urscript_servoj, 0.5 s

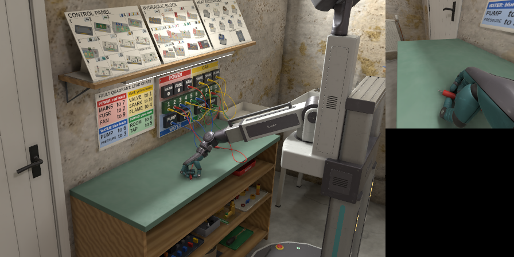R joints -13 66 62 50 -50 -39, 555 266 -1, -30 40 -87, 82 57 -3, 5, tips 17 30 104, 18 64 105, 6 36 87, -9 31 78, -19 32 70. Torso joints 688. Base. Camera -420 1893 1027, 48 -80 -37, -85 -52 2
servoj([-0.2264, 1.1534, 0.062, 0.8773, -0.8663, -0.6829])
rq_move(242)
set_thumb([0.017, 0.030, 0.104])
set_index([0.018, 0.064, 0.105])
set_middle([0.006, 0.036, 0.087])
set_ring([-0.009, 0.031, 0.078])
set_little([-0.019, 0.032, 0.070])
set_torso([0.688])
set_base([0.000, 0.000, 0.0000])

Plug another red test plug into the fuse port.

servoj([-0.2253, 1.1402, 0.066, 0.8858, -0.8589, -0.6967])
rq_move(254)
set_thumb([0.017, 0.035, 0.104])
set_index([0.019, 0.058, 0.103])
set_little([-0.018, 0.033, 0.070])
set_base([0.000, 0.000, 0.0001])
